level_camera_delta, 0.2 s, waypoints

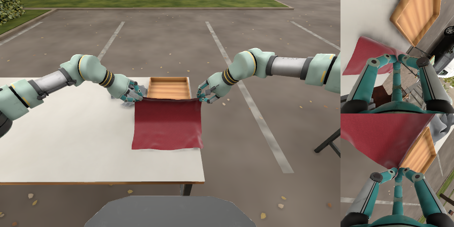R 137 440 536, -45 83 32, -15 -43 89, 0, tips 0 -7 148, 7 5 149, -4 6 148. L -133 441 536, 58 76 30, 14 -45 88, 0, tips 0 10 145, 7 -5 144, -4 -4 144. Base. Head 0 45. Camera 1397, 0 71 70, 100 0 0

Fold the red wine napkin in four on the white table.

R500507491506496497507t500515492i482488488m516487488 L500506491507503504499t500492496i491506494m508506494 B500500500 E500500
